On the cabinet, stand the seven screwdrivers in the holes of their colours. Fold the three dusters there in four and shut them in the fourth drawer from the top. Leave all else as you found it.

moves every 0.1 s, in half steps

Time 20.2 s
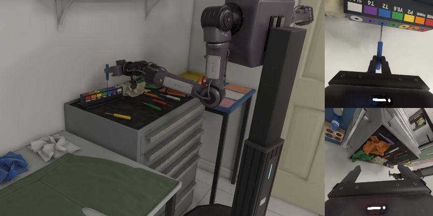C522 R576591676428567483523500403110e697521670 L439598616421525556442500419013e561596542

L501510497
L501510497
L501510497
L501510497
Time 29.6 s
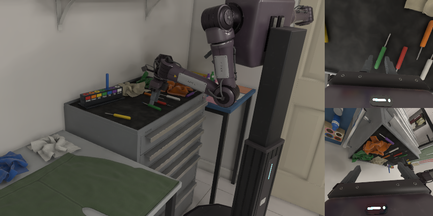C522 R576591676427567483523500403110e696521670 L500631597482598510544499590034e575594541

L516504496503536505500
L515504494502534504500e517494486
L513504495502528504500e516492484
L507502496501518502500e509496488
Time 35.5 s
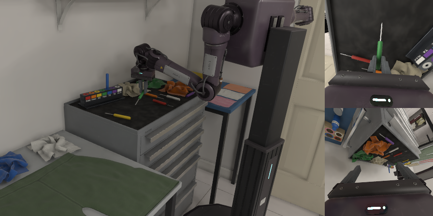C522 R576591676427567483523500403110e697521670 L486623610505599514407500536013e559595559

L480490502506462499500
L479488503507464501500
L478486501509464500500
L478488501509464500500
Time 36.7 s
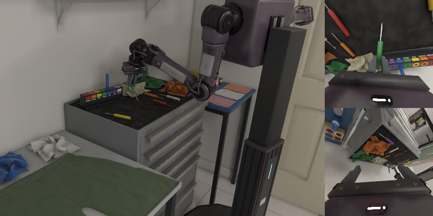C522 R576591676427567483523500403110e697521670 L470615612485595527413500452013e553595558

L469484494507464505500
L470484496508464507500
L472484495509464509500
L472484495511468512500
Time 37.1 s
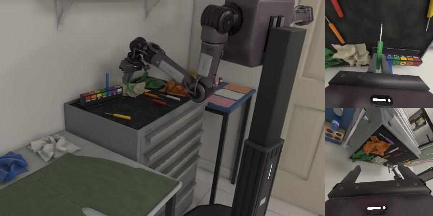C522 R576591676428567483523500403110e697521670 L463611612472592527430500429013e550596554

L471484493512470518500
L472484495513470520500
L472484495516472521500
L471482493515474524500
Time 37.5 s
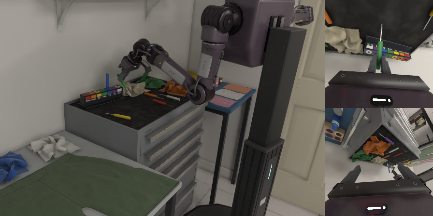C522 R576591676428567483523500403110e697521670 L456607611451582528450499413013e550596547

L468480492514476525500
L464476493515482528500
L461476492516488532500
L461472492517492534500
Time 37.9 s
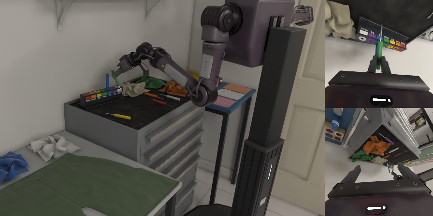C522 R576591676428567483523500403110e697521670 L448602610430565529461500408013e552596543

L461472492517498534500e536502503
L462472494516508532500
L463474495515516531500
L467476498515520531500
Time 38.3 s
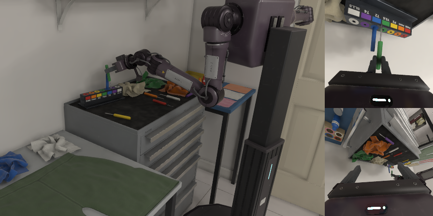C522 R576591676427567483523500403110e697521670 L439596609419543541455501411013e559596543

L468482500515520528500
L471494502514516525500
L477504504511510519500
L488504502506504511500
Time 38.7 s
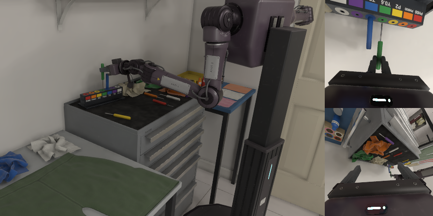C522 R576591676428567483523500403110e697521670 L434596610419525552446500416013e558596540

hold
L501498497
hold
hold
L501502497
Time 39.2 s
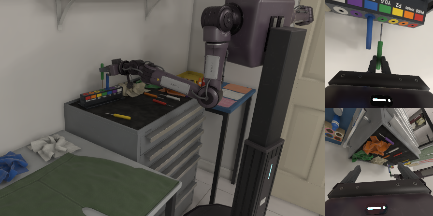C522 R576591676427567483523500403110e697521670 L434596610418524552446500416013e558596540

L499504498
L499508498
L501508497501500502500
L501508497
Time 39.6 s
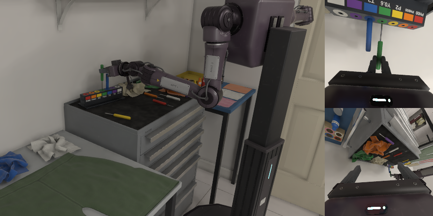C522 R576591676428567483523500403110e697521670 L433597610418524552446500416013e558596540

L501510497
L501510497
L501510497
L501510497
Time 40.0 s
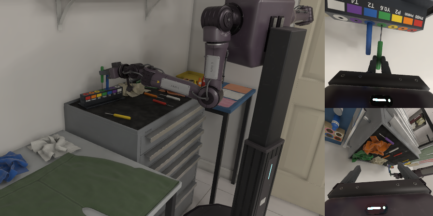C522 R576591676428567483523500403110e697521670 L433600610418524552446500416013e558596540

L501510497
L501510497
L501510497
L501510497
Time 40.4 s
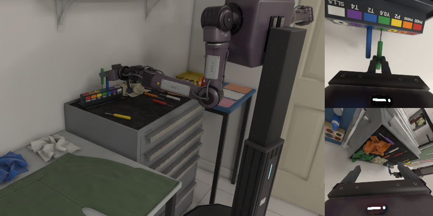C522 R576591676428567483523500403110e697521670 L433602610418524552446500416013e558596540

L501510497
L501510497
L501510497
L501510497
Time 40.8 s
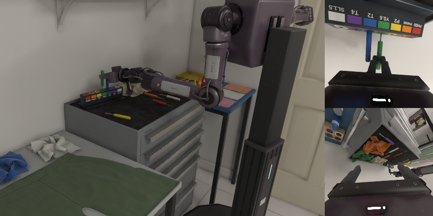C522 R576591676428567483523500403110e697521670 L433605610418524552446500416013e559596540

L501510497
L501510497
L501510497
L501510497
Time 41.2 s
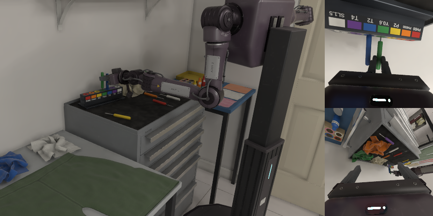C522 R576591676428567483523500403110e697521670 L433607610418524552446500416013e559596540

L501510497
L499510498
L499508498
hold
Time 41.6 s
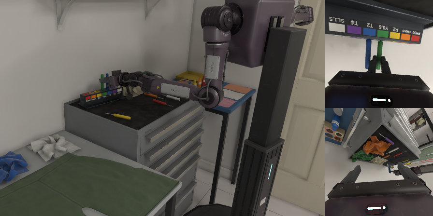C522 R576591676428567483523500403110e697521670 L433609610418524552446500416013e559596540

hold
hold
L501498497500500500510
L501498497500500500508
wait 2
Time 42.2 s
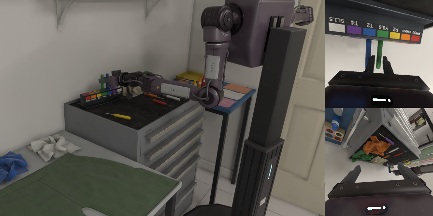C522 R576591676428567483523500403110e697521670 L433609610418524552446500416022e559596540

hold
hold
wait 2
L519496485499500498500
L536494473496498493503
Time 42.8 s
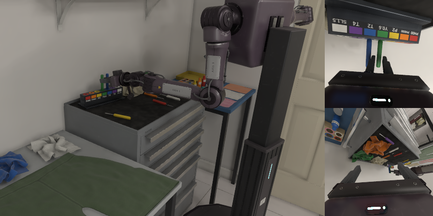C522 R576591676428567483523500403110e697521670 L436609609419526552446500416021e560596539

L539500467490494482500
L535510469485490474504
L527518474484486470500
L520522478484486470500
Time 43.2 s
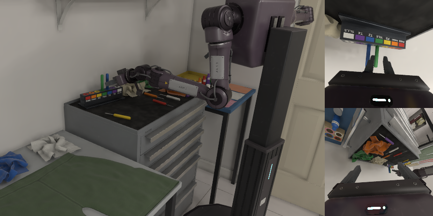C522 R576591676427567483523500403110e697521670 L443612603422546541454500411025e566595538

L518522479485486469500
L518520479486488467504
L520520478484492468500
L521518477484496468500
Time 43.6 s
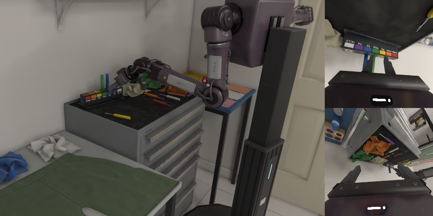C522 R576591676428567483523500403110e697521670 L448616598433569529460500408029e563596541

L522518478485500465500
L521518479485504465504
L520518478483506466500
L521516479485506469500
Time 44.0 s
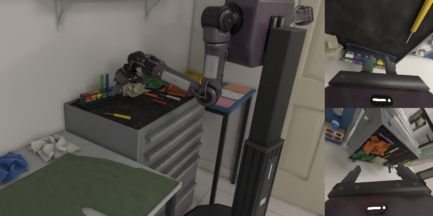C522 R576591676427567483523500403110e697521670 L452620595452585522458500409033e558596546

L513508486491504480500
hold
Le491498491
hold
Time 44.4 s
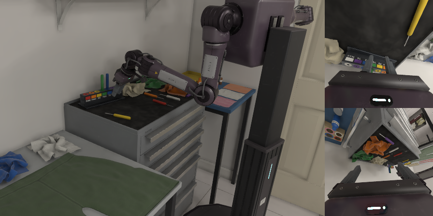C522 R576591676428567483523500403110e697521670 L453621594460590519457500410033e555596547

Le487500493
hold
Le484500495
hold
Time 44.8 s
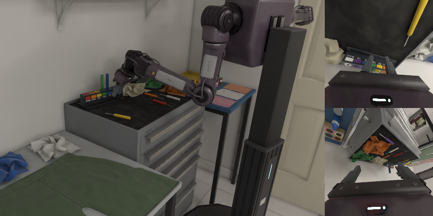C522 R576591676428567483523500403110e697521670 L453621593460589519457500410033e552596546

L501500497e479500495
Le474500494
Le476498493
Le476498493
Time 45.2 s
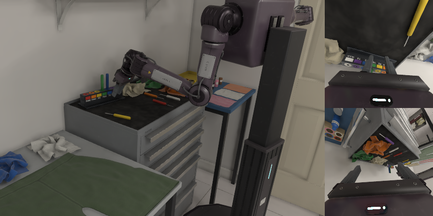C522 R576591676427567483523500403110e697521670 L453621593460589519457500410033e548596544

Le472496490
Le469496490
Le467494486
Le466492480
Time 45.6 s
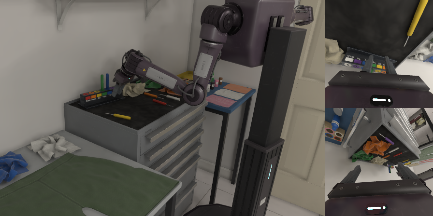C522 R576591676428567483523500403110e697521670 L453621593460589519457500410033e542595541

Le463490475
Le459488468
Le455482461
Le452478455
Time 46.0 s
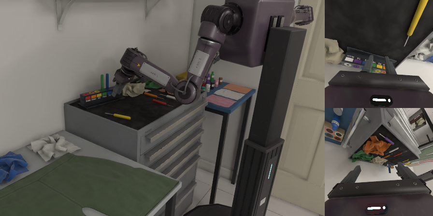C522 R576591676428567483523500403110e697521670 L453621593460589519457500410033e533592533

Le451472449
Le450464447
Le450458447
Le450454450
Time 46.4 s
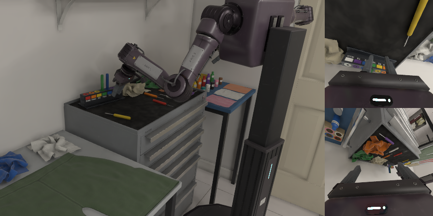C522 R576591676428567483523500403110e697521670 L453621593460590519457500410033e523584521

Le449448453
Le449444457
L504498498e449442466
L510504492494508489500e452452488
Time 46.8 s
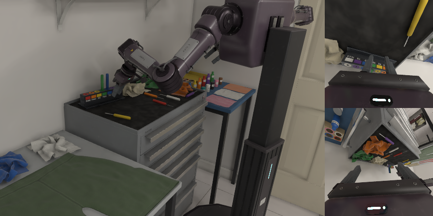C522 R576591676428567483523500403110e697521670 L454622593461590519456500410033e512571512

L516510484488518479500e464470509
L518510483489526481500e479486512
L518508483491532484500
L516506484491536487500
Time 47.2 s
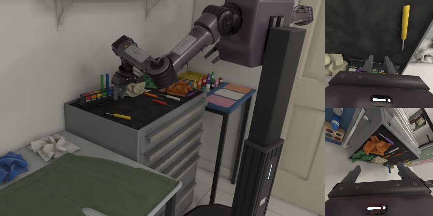C522 R576591676428567483523500403110e697521670 L457624590476595517441500420033e506567512

L515506485492536490500
L513506486493536492500e486482496
L511506487494536494500e485478494
L510504490495536496500e487480498
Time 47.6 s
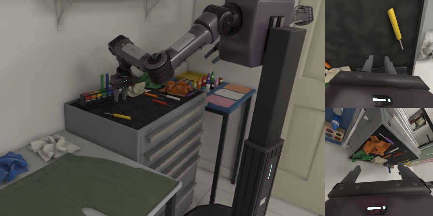C522 R576591676428567483523500403110e697521670 L460626587488598517418500442033e504563511

L512504489494538497500e487482498
L511504487495538498500e487482498
L510504485495536498500e488484500
L510504485494536497500e488482502
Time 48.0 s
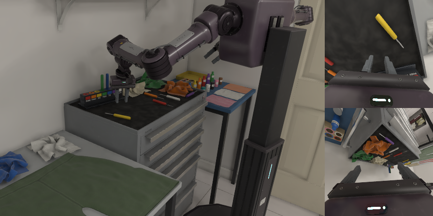C522 R576591676428567483523500403110e697521670 L461627585494599516406500465033e501558510

L509504488494536497500e486482503
L508504486495536498500e488482502
L508504486493536499500e489484504
L508502486494538501500e489484504
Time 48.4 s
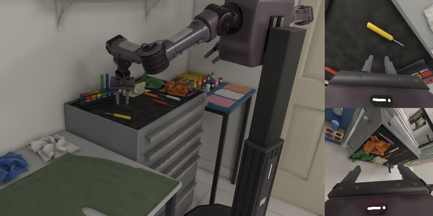C522 R576591676428567483523500403110e697521670 L463628582499599511400500492033e498554510

L508502486494538501500e490486503
L507502484494536501500e491488505
L507502484494536501500e491488505
L508502486494536501500e491490505
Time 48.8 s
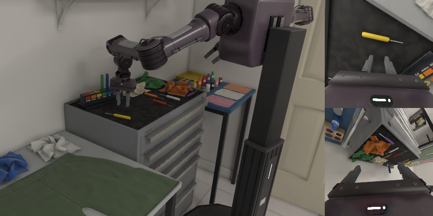C522 R576591676428567483523500403110e697521670 L464629579501600507402500522033e496550510

L508502486494536501500e493492504
L506502485495536503500e495494503
L506502485495536503500e496496502
L506502485493538504500
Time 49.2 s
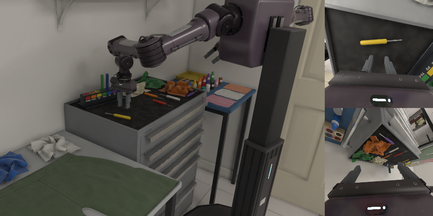C522 R576591676428567483523500403110e697521670 L465630576500600501414500551033e495548510

L506502485493538504500
L506502485496536505500
L504502486496536505500
L503502485496536505500
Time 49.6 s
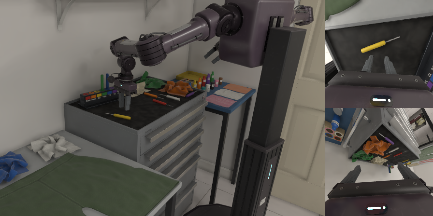C522 R576591676428567483523500403110e697521670 L466630573497600497432500574033e495547509

L504502486497536506500
L504502486497536506500
L504502486497536506500
L504502486497536506500
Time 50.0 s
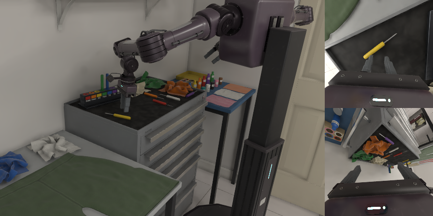C522 R576591676428567483523500403110e697521670 L466631571492600496453500588033e496543506

L502500487497538506500
L502500487498538505500
L502500487498536505500
L502500487499536507500
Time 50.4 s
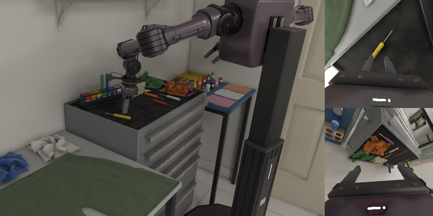C522 R576591676428567483523500403110e697521670 L466632568486599498483500599033e496538503

L502500487499536507500
L504500486501536506500
L503500489501536506500
L501500490501536506500
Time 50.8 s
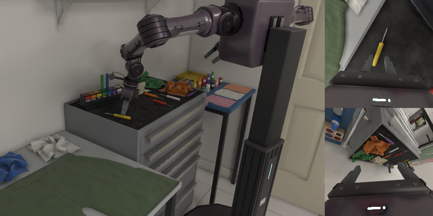C522 R576591676428567483523500403110e697521670 L467632565481598503512500599033e497529500

L503500489501536506500
L502500487501532506500
L502498492503526505500
L502498495502516504500
